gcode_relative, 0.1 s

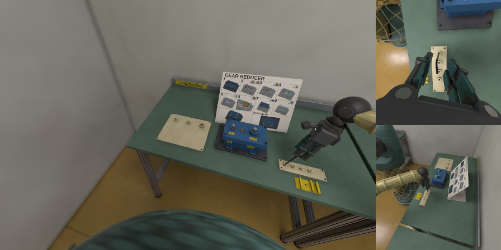R 612 -374 119, -6 15 -99, 92 -38 -12, 36. Base. Camera 129 18 669, 68 16 -72, 24 -97 0

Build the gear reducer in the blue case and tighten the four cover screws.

G91 G1 X-3.6 Y-0.6 Z0.9 A0.2 B-2.7 C3.7 S36.0
